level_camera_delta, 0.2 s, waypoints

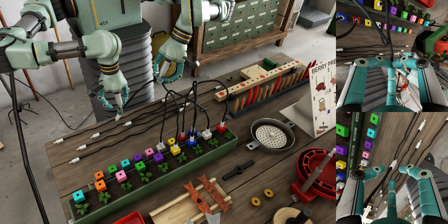R -182 600 644, 2 100 -6, -43 6 90, 36, tips 0 -26 146, 23 13 146, -22 13 146. L -26 499 655, -40 89 -24, -23 -35 -91, 4, tips 0 9 132, 9 -5 133, -9 -6 134. Base. Camera 802, 0 70 72, 100 0 0

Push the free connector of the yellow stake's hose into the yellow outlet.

R500525498498500500501t500500500i500499500m500500500 L500500500500500500496t500493495i490506492m510507491 B500500500
